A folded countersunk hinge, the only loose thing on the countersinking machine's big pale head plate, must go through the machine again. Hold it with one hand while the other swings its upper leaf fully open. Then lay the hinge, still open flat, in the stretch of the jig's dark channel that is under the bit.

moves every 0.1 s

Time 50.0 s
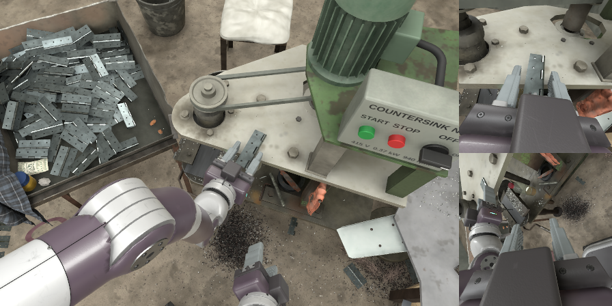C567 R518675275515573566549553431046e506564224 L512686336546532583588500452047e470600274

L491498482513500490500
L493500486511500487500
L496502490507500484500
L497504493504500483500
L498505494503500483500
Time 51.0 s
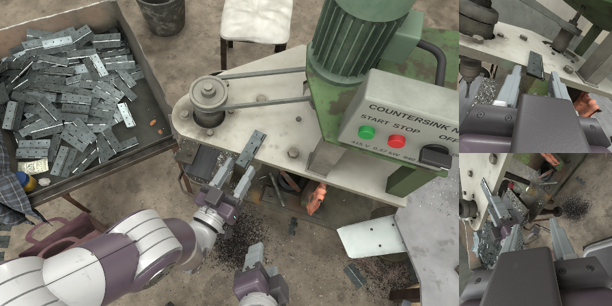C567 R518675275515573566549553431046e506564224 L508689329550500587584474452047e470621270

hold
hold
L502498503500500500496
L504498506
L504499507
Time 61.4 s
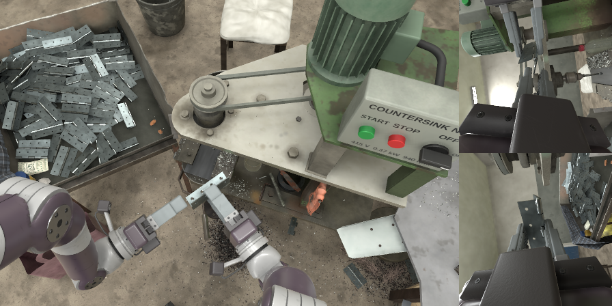C567 R491683311441497580498600502030e519619245 L476685306580500560479594528013e432617281

L509498506
L511497508
L511497507
L507498503
hold
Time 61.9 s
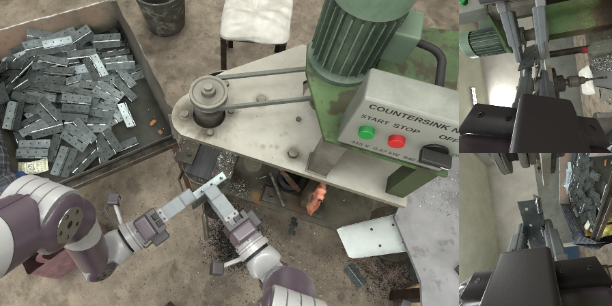C567 R491683311441497580498600502030e519619245 L481684310580500560479594528013e437616281

hold
L500499499501500500487
L500499499
hold
hold
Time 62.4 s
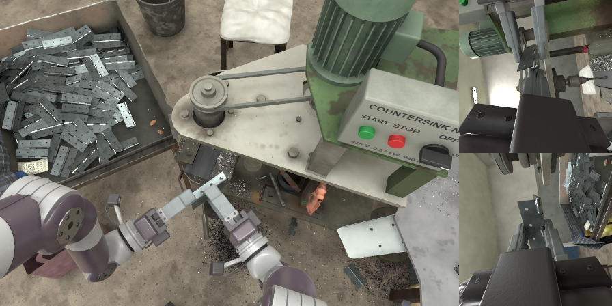C567 R491683311441497580498600502030e519619245 L481684310580500560479593528001e437616281

R500499498501500500516
hold
hold
R500499499
R500499499499500500500
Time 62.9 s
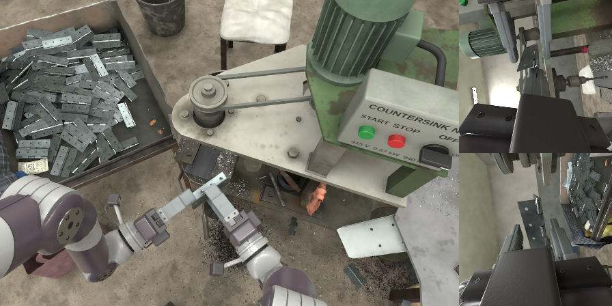C567 R491683311441496580498600503046e519619245 L481684310580500560479594528001e437616281

R500500499496500498500
R500500499493500495500
R500500498490500492500
R501500497487499489500
R501500497486499488500
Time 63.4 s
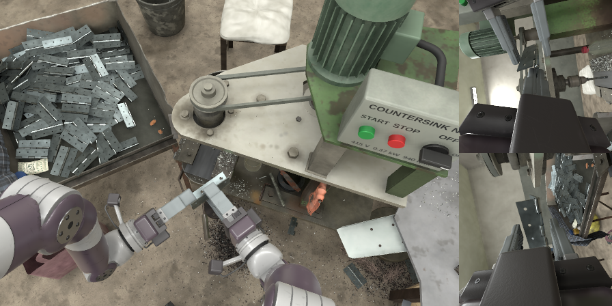C567 R491683311441515579509599488046e519609245 L481684310580500560479594528001e437616281

R501500497485499489500
R501500497485499489500
R502500496485499489500
R503501494486499489500
R505501492487500489500
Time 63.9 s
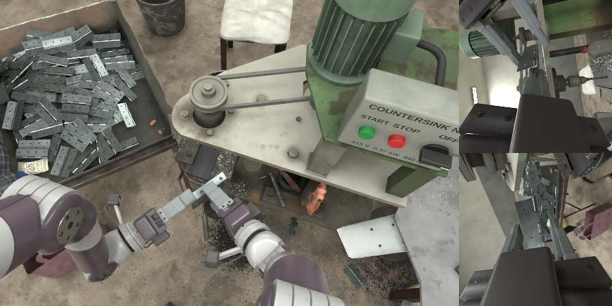C567 R492684309446547570528588463046e516592245 L481684310580500560479594528001e437616281

R509503488490500491500
R511506485493500495500
R510511486496500497500
R507514490498500499500
R504514494
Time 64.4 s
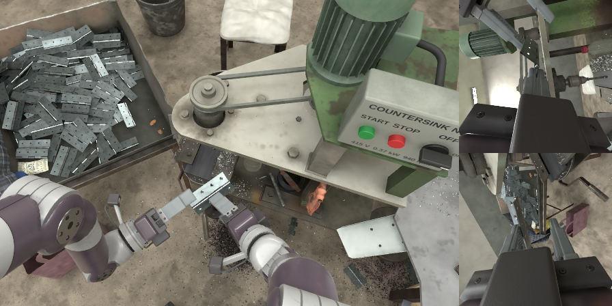C567 R496689303451559564536581453047e517589243 L481684310580500560478593528001e437616281

R501511497
R500509499
R499506499
R499503499
R500500498
